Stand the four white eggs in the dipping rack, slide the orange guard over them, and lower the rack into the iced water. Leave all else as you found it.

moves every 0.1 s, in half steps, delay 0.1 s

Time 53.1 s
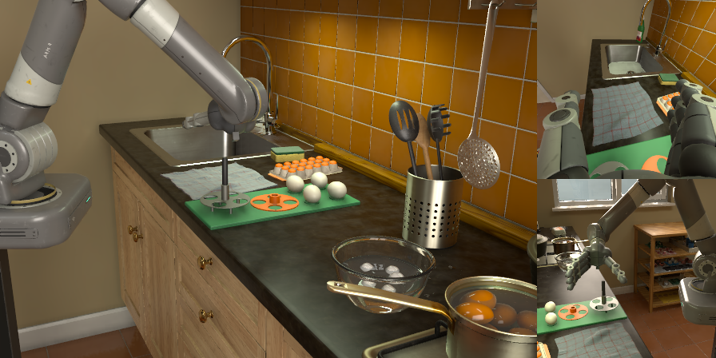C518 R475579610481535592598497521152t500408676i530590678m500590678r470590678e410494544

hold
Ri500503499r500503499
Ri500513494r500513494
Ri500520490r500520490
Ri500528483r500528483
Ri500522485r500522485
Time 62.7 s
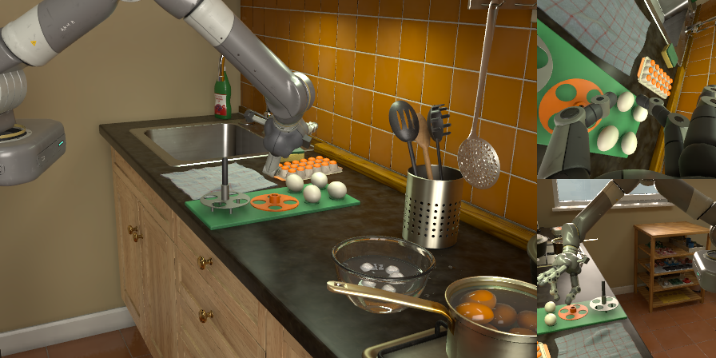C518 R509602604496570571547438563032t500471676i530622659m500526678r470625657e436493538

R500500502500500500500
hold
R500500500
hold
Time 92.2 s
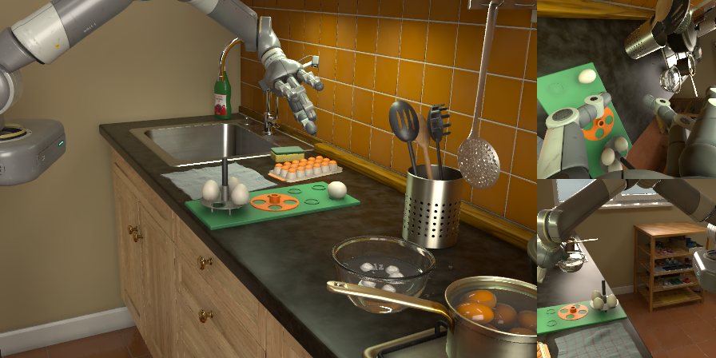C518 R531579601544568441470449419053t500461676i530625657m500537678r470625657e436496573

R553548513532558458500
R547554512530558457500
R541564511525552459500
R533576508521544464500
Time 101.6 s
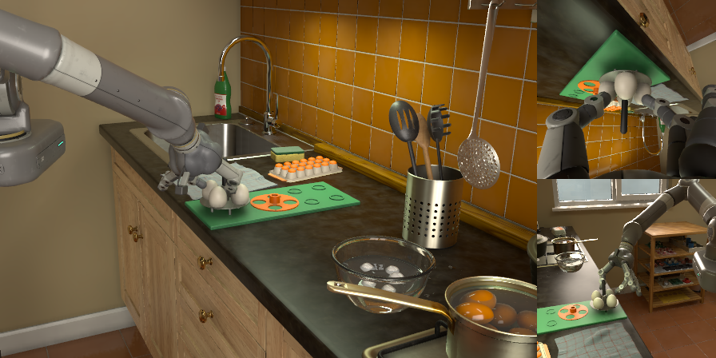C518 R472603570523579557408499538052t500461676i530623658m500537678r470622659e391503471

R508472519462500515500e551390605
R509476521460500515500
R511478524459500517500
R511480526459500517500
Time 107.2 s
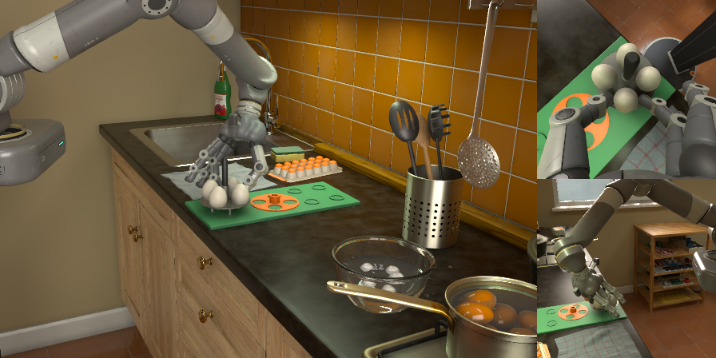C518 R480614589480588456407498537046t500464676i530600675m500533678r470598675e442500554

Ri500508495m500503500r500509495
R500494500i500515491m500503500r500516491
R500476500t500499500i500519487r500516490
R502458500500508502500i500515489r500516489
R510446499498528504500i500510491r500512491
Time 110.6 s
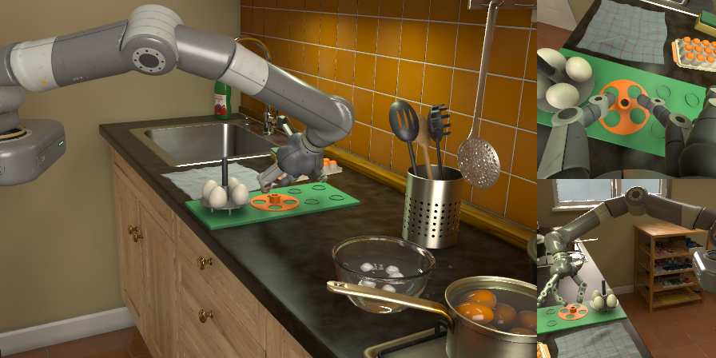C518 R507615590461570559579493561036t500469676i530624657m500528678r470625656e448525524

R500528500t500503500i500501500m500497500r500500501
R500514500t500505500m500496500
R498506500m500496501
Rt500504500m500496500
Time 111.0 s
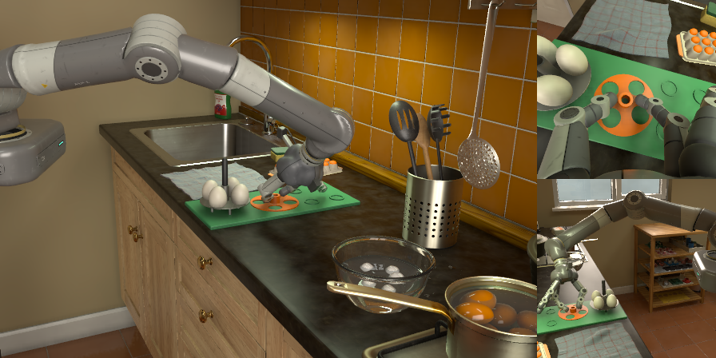C518 R507619590461570559579493561027t500474676i530625657m500524678r470624658e449528524

R500502500t500504500m500495500
Rt500504500m500495500
Rt500502500m500496499
R500498500t500505498i500497502m500490496r500498502
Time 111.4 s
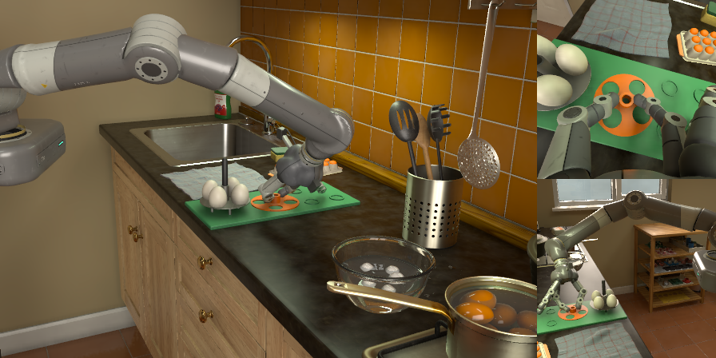C518 R507619590461570559579493561022t500476676i530624658m500522679r470623658e449528524

R500482500t500508497i500493506m500485494r500494505
R500462500t500505498i500490508m500490496r500490508
R498438500t500503499i500493505m500495498r500491507
R496418498500502500500r500492506
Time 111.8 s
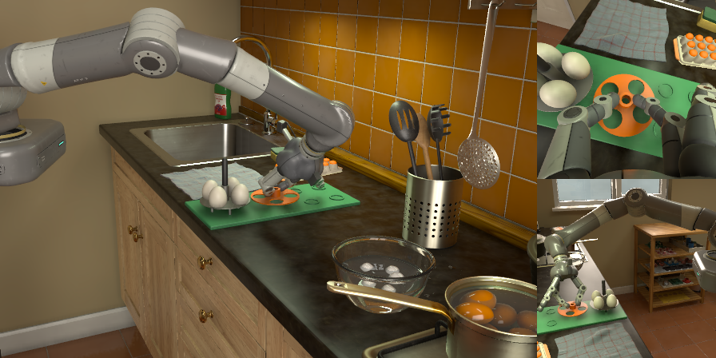C518 R507609590461571559579493561021t500476676i530610669m500521678r470614666e447523524

R485408492500508500500r500494504
R470408486500514502500
R454412480500518502500m500494498e437410454
R443422474500520500500r500497502
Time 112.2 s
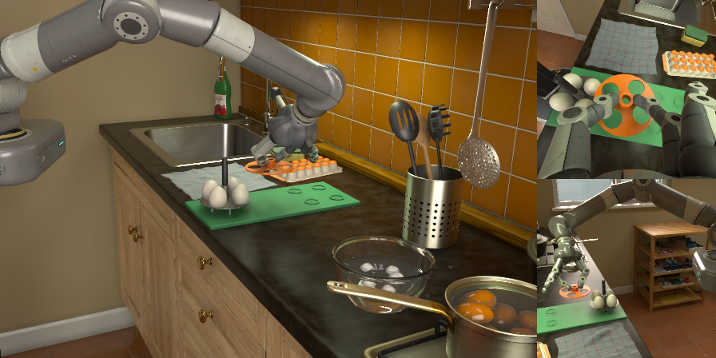C518 R501592587467571562585493553022t500476676i530606671m500521678r470609669e437504517

R429434469500522500500r500496502
R422446468502524500500t500504498i500504497m500492497r500496502
R420468467502526502500t500505498i500503498m500491497r500495503
R425492468500526502500t500507498m500490497r500494503
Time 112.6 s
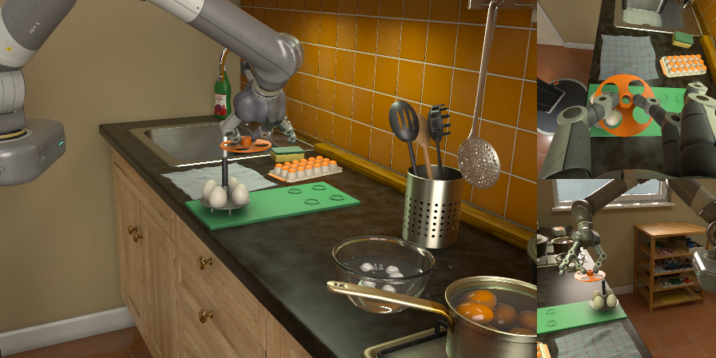C518 R482580580482571568594493533021t500476675i530605672m500520678r470604672e416483508

R448514477500520502500i500503498m500488496r500494503
R473524488500510502500m500490497
R493520495500504502500t500503499m500495498r500496502
R500510500i500504497r500499500
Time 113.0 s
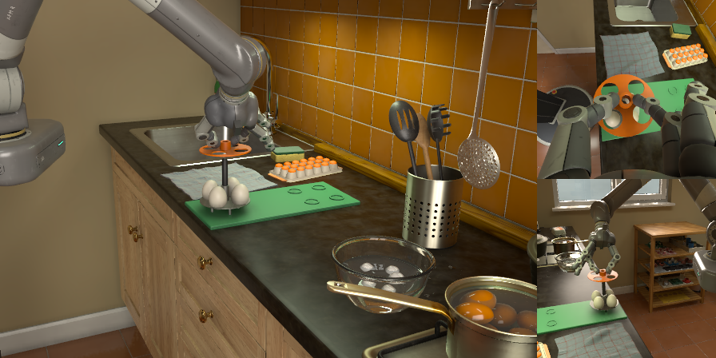C518 R477584577487571569596494525021t500476675i530606672m500520678r470598675e408479506

R498504500i500505497r500501499
Rt500503499i500506496r500503498
Rr500504498
hold
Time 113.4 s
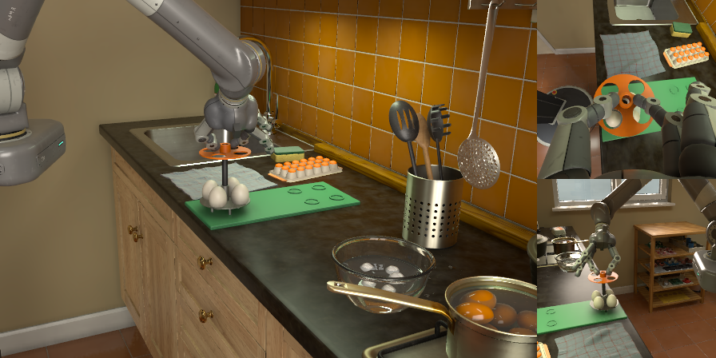C518 R477585577486571569596494526022t500476675i530610669m500521678r470601673e409479506

hold
R498506500500506500500
R498512500500512502500
R496516499
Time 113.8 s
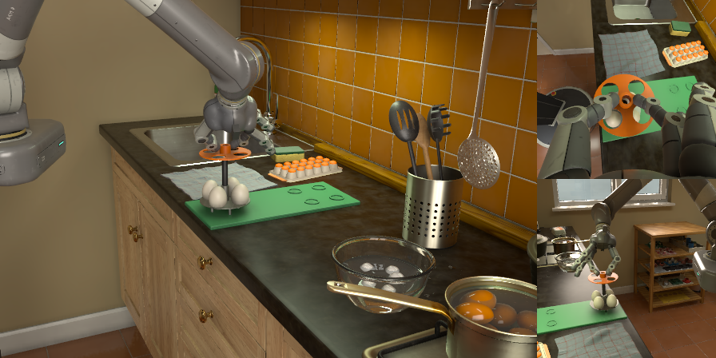C518 R476586577489571570598495521022t500476675i530611668m500521678r470601673e408479506

R498518500500504500500
R500522500
R500526498
R500538498
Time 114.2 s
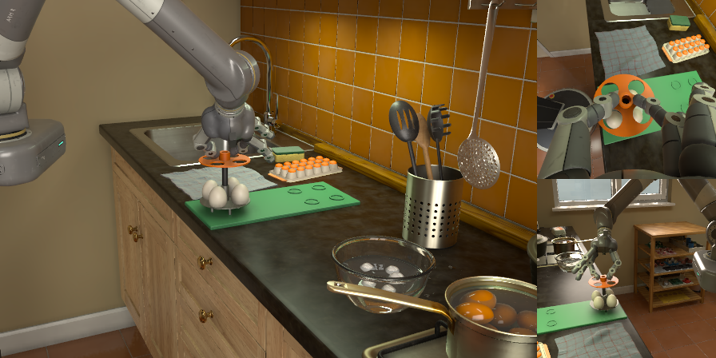C518 R476592577490571570598495520022t500476675i530611668m500521678r470601673e410481505

R500546500
R500546502
R500542500500500500500
R500532498m500495499
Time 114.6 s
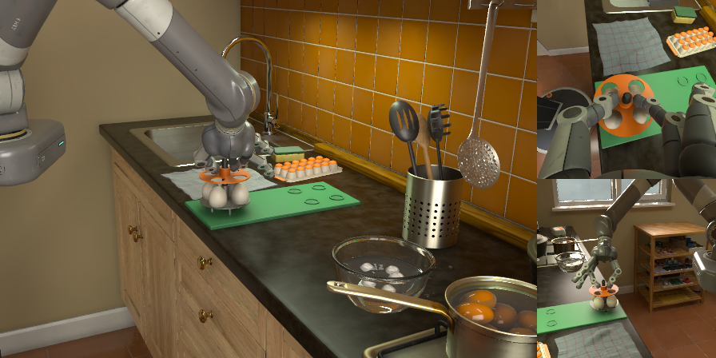C518 R476602577490571570598495520022t500476675i530611668m500521678r470601673e415487502

R500522500t500502499m500496499
R500512500t500501500m500499500
R500504500t500499500m500501500
R500502500t500498500m500502500
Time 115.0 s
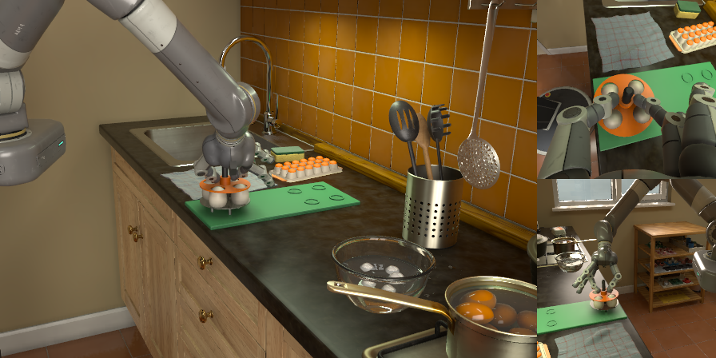C518 R476604577490571570598495520023t500476676i530611668m500522678r470601673e416489501

Rt500496500m500503500
Rt500497500
hold
hold
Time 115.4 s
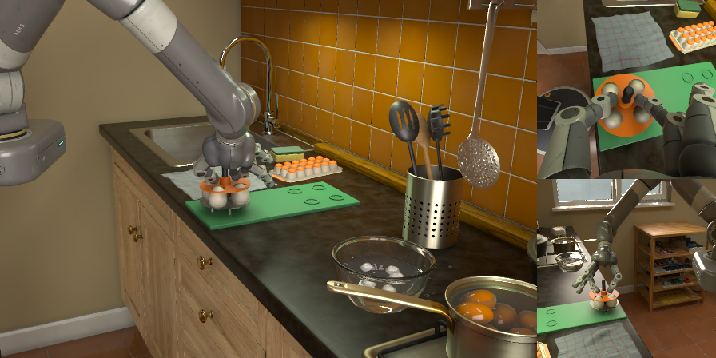C518 R476604577490571570598495520029t500472676i530611668m500525678r470601673e416489502

hold
R500488500
R500478500t500504500i500513489m500496500r500523484
R500472500500498498500m500495500
R500472502t500504500m500495500
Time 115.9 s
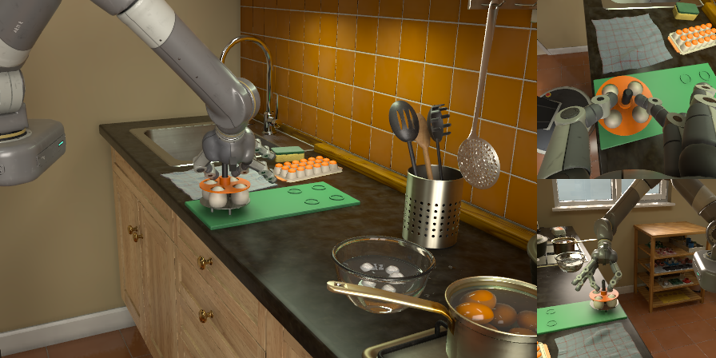C518 R476600577490571570598494520023t500475676i530619662m500521678r470621660e414486502

R500480502502498498500t500504500m500495500
R500486500t500504500m500495500
R502492498t500504500m500495500r500501499
R502496500t500504500m500495500
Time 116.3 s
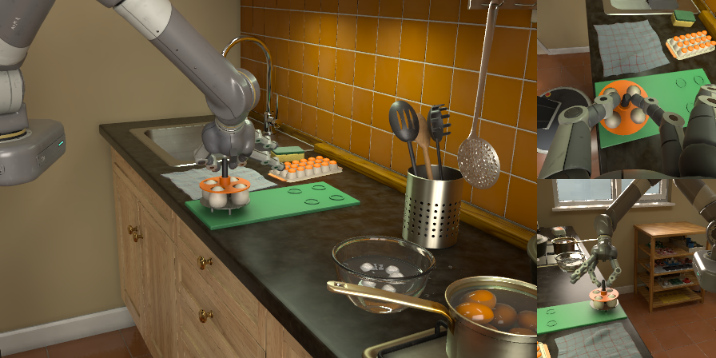C518 R477597577490570570598493521015t500479675i530620661m500516678r470624657e413485503

R500498502t500504500m500495500
Rt500499500m500495500
Rt500504499i500504496m500493497r500499502
Rt500509496i500500499m500486493r500495505
R500498500t500514494i500496503m500480490r500493506
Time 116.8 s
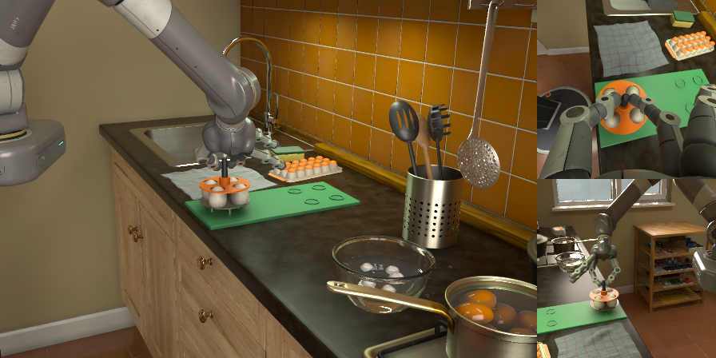C518 R477597578490570570598493521010t500480676i530619662m500513678r470623658e413485503

R498486500t500513495i500494505m500482491r500493506
R501472496t500513495i500495504m500481491r500492506
R508462487500508500500i500497502r500492506
R517454474500516500500i500497502r500492506
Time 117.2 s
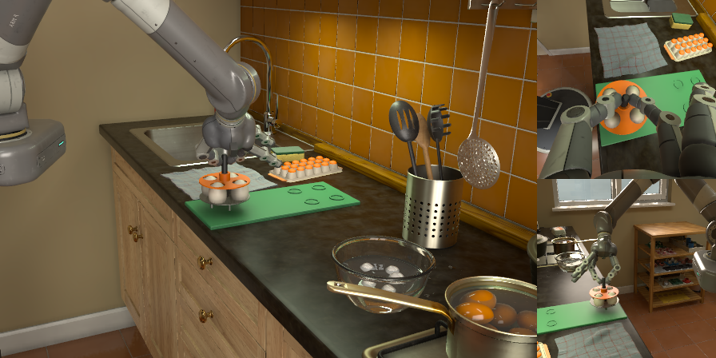C518 R477592576492571570598493519008t500481675i530611668m500512678r470614666e410482504

R526456455500528500500r500492505
R536462440500536500500i500497502r500492505
R543470429500538500500
R550474422502538500500r500494503e470490486
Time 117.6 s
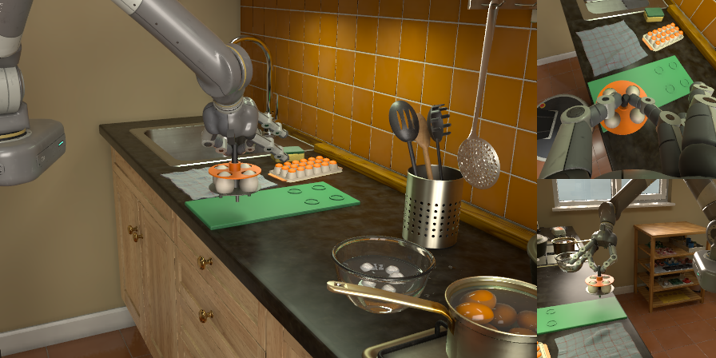C518 R485584564509571570600493494008t500481675i530608671m500512678r470605672e401476504

R555476420502538500500e476496485
R555478418500536500500r500496502
R555478418500534498500r500495502
R555480416500532498500
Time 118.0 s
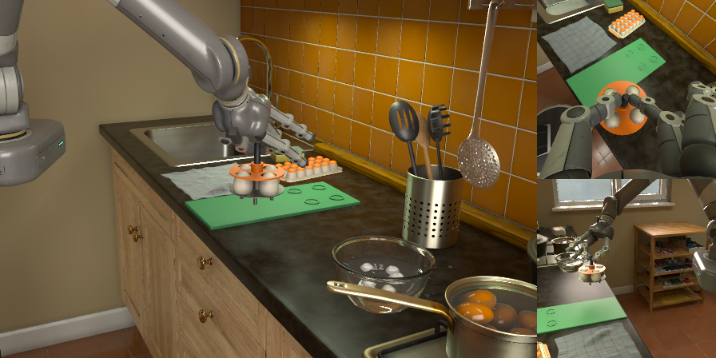C518 R498579546528570565594493466008t500481675i530607671m500512678r470599674e397475501

R555482414500532500500
R555484416498532500500r500497501
R555486418498534500500
R555486418500534498500
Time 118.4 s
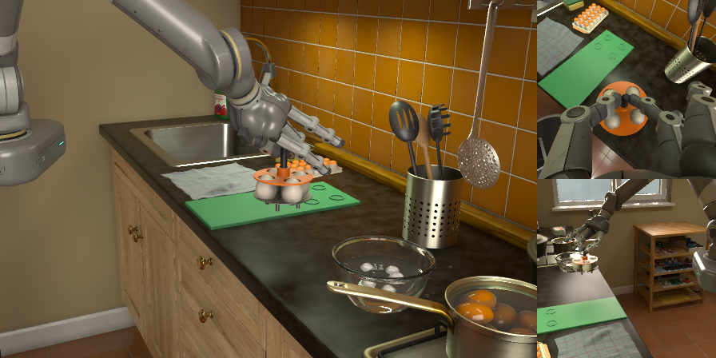C518 R511576527543571556583494444008t500481675i530607671m500512678r470595676e398476500

R555486416500534498500
R555488418498536500500
R552488426498538500500
R549488430498540498500
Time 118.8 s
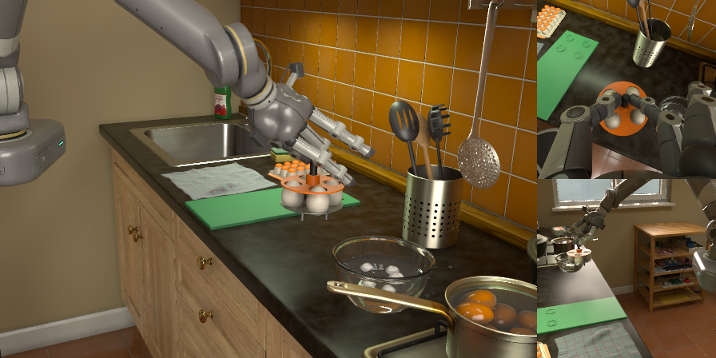C518 R525574506558571540562494421008t500481675i530607671m500512678r470594676e401477501

R540490441500536498500
R530492453500532498500
R522492467498524498500
R517492478498518500500
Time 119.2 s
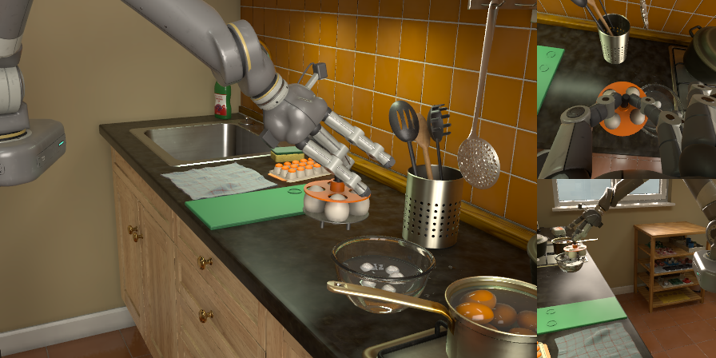C518 R532572496566570528545494411008t500481675i530607671m500512678r470594676e403477503

R510496487498512500500
R505498495
hold
R498496500
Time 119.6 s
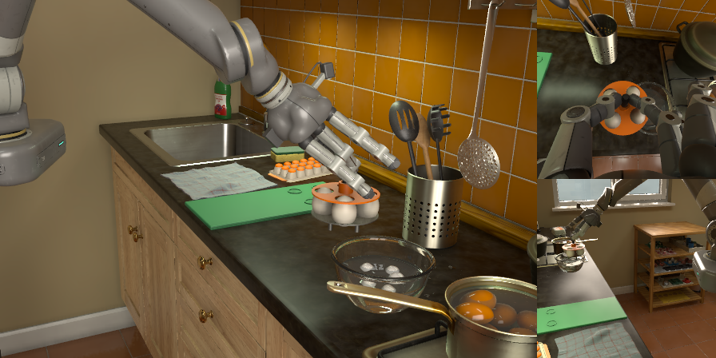C518 R533572494567570524540493409008t500481675i530607671m500512678r470594676e404477504

hold
R498498500500502500500
hold
hold
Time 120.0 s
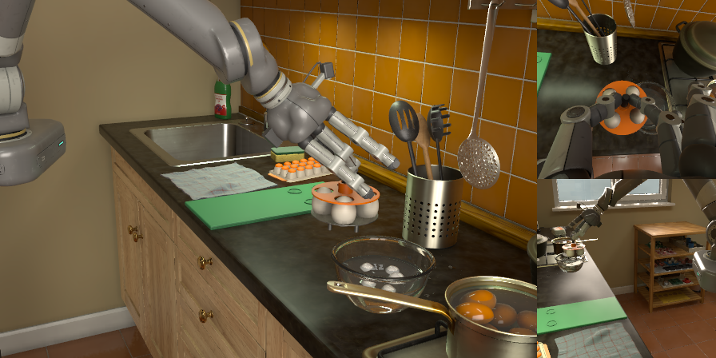C518 R533572494567571523539493408008t500481675i530607671m500512678r470594676e404477504

R507496491
R515496480
R520498466
R525500459
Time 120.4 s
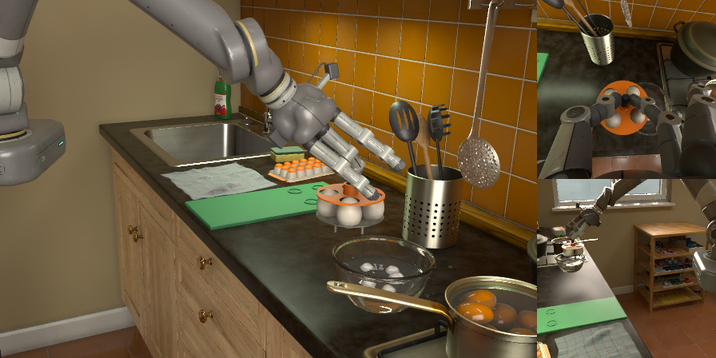C518 R537572489567571523539493408008t500481675i530607671m500512678r470594676e406480503

R526500457500500500500
R527500459
R527506459
R525512459498500500500
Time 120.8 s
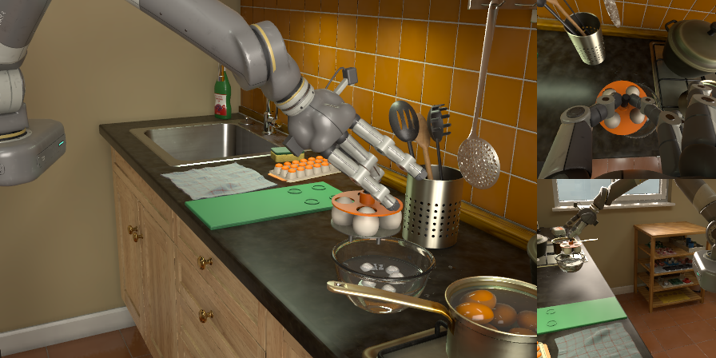C518 R543573481567571524540493408008t500481675i530607671m500512678r470594676e412487499

R521522464
R518528472
R510532483
R505532493
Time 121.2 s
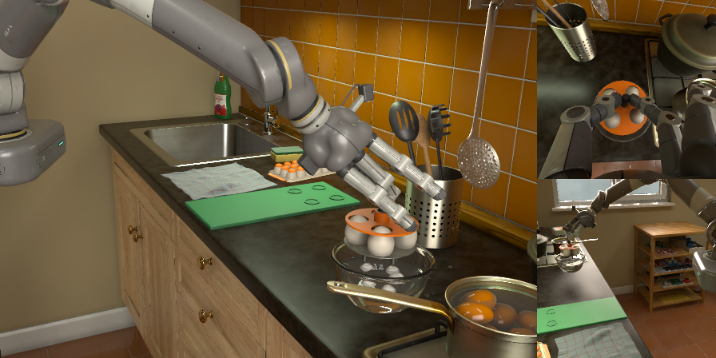C518 R547581474566571523540493409008t500481675i530607671m500512678r470594676e417495496

R500528498
R498524500
R498522500
R498522502
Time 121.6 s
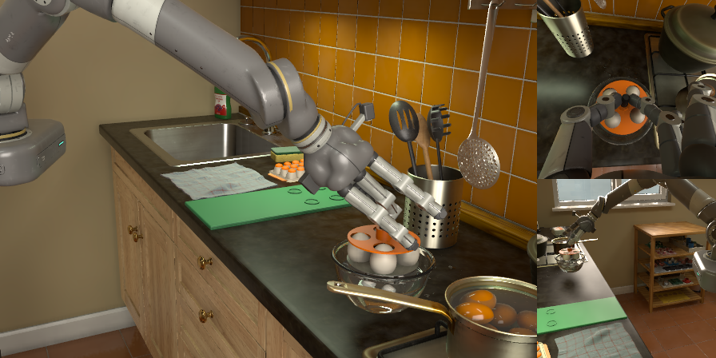C518 R547587474567571523540493408008t500481675i530607671m500512678r470594676e418498494

R498522502
R498522502
R498520500
R498518500
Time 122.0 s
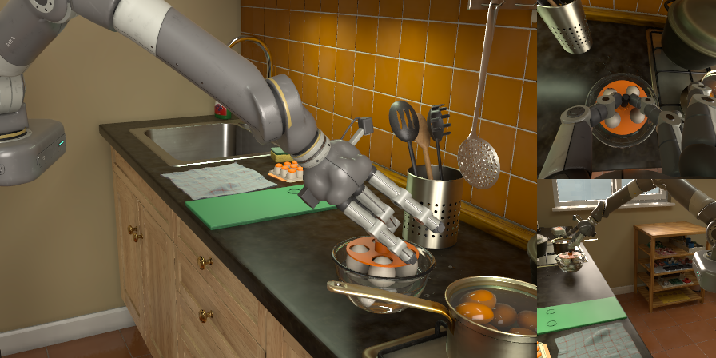C518 R547592474567571523540493408008t500481675i530607671m500512678r470594676e419500493

R498516500
R498514500
R500512500
R500510500
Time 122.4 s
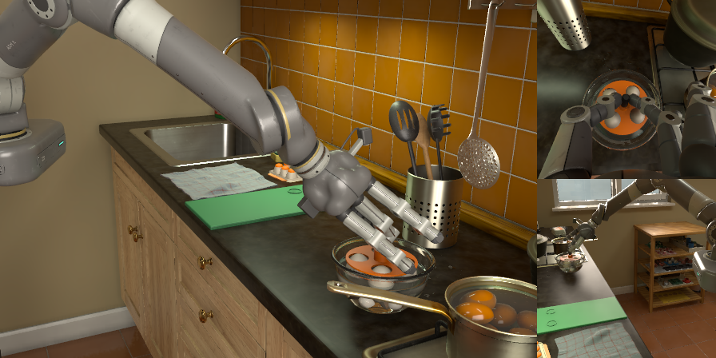C518 R547596474567571523540493408008t500481675i530607671m500512678r470594676e419502492

R498508500
R498508500
hold
hold
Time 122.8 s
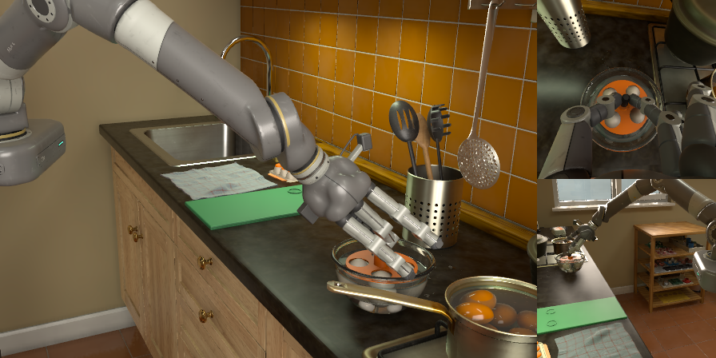C518 R547598474567571523539493408008t500481675i530607671m500512678r470594676e420503491

hold
hold
hold
hold
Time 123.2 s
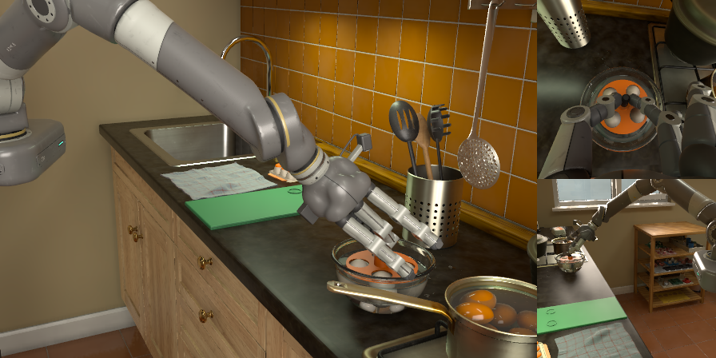C518 R547598474567571523539493408008t500481675i530607671m500512678r470594676e420503491

hold
Rt500507498m500489496
Rt500501500m500499500
R500498500t500499500m500501500
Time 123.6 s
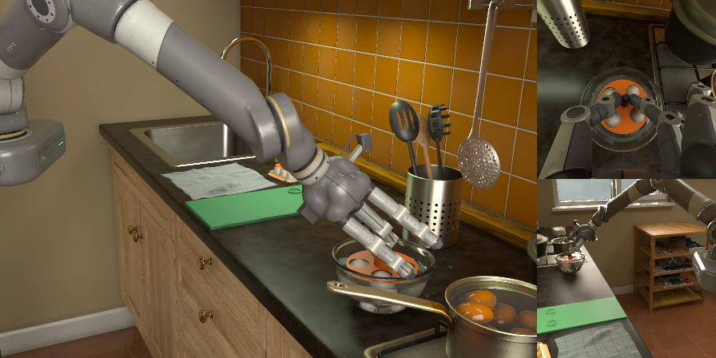C518 R547598474567571523539493408009t500481676i530607671m500513678r470594676e420503491

R500494500t500497500m500502500
R500474500t500496499m500503499
R496450499t500492500i500504497m500509500r500507497
R479428493t500485500i500510493m500517500r500516491
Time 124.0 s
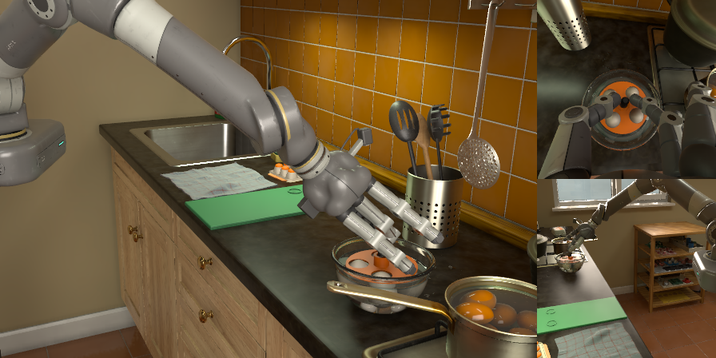C518 R547592474567571523539493408018t500477675i530607671m500517678r470595676e418500493

R461418487t500488500i500510493m500516500r500517491
R444424479t500492500i500510492r500516490
R436440478i500507494r500513491
R446462481r500512491
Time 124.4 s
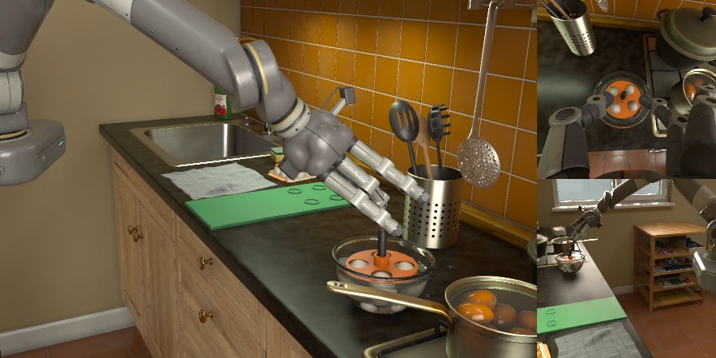C518 R534575469567571522539492408045t500465676i530617664m500533678r470617663e408487495

R463480487i500509492r500509493e471482494
R485492494e485494494
Ri500505496e498500498
Ri500504496
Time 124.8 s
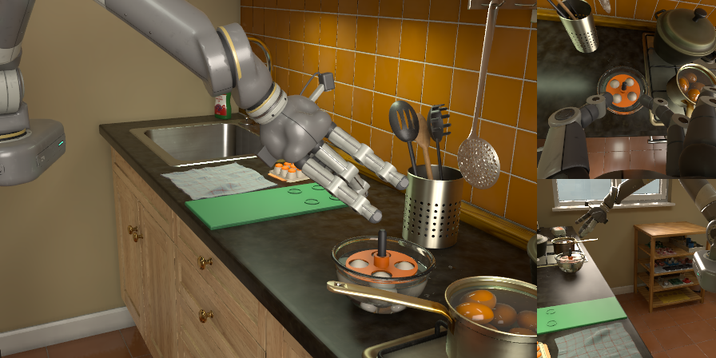C518 R530573468567571523539493408045t500465676i530623659m500533678r470624657e404485494

Ri500502498
hold
hold
hold
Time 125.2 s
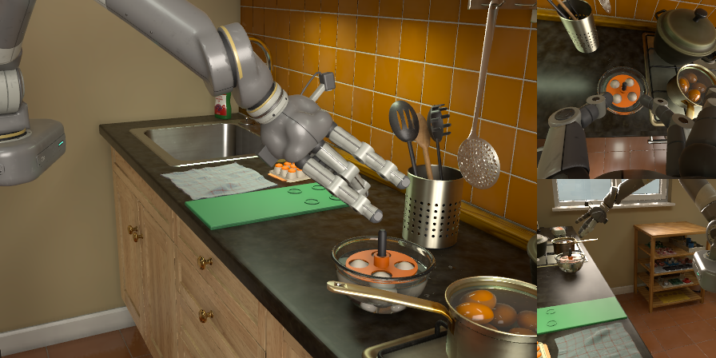C518 R530573468567571523540493408045t500465676i530624657m500533678r470624657e404485494

hold
hold
hold
hold
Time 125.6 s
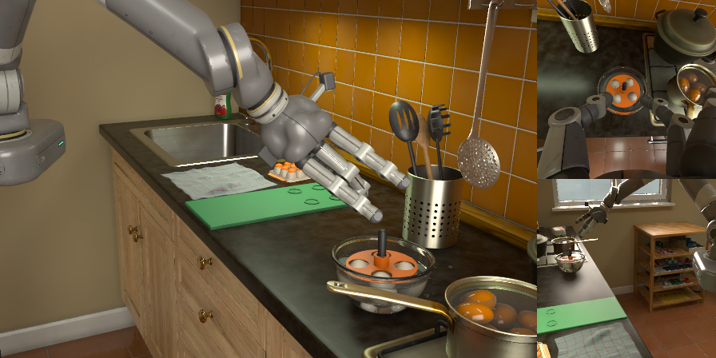C518 R530573468567571523540493408045t500465676i530624657m500533678r470624657e404485494

hold
hold
hold
hold
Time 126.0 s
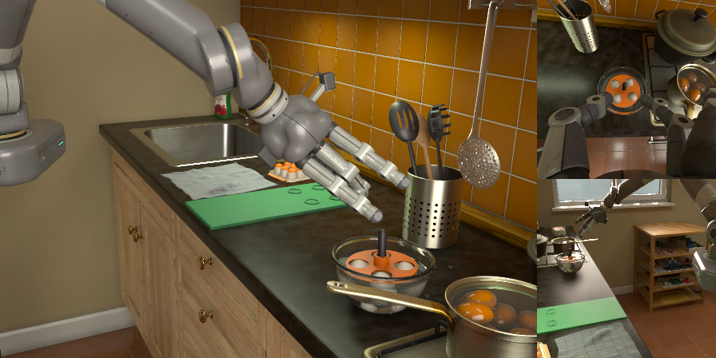C518 R530573468567571523540493408045t500465676i530624657m500533678r470624657e404485494

hold
hold
hold
hold
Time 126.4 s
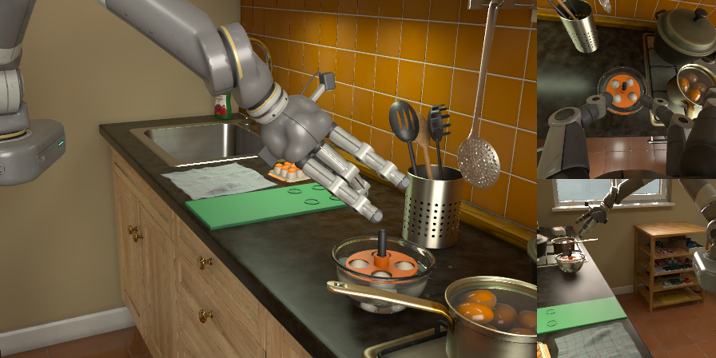C518 R530573468567571523540493408045t500465676i530624657m500533678r470624657e404485494

done
